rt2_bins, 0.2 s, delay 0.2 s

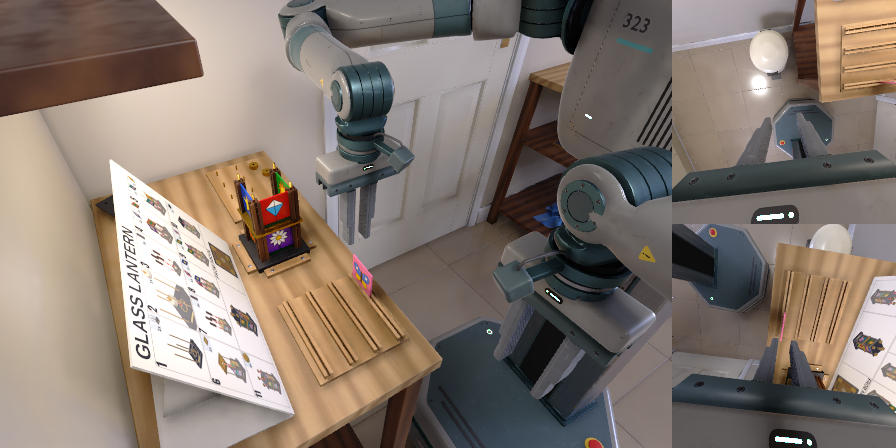R 455 -189 148, 0 0 -100, 100 6 0, 22. L 407 141 178, 0 0 -100, 6 -100 0, 46. Base. Camera 719 265 630, -33 -67 -66, -90 45 -1

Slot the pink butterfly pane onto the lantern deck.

0 128 129 121 128 128 128 212 128 128 128 128 128 128 164 128 128 128
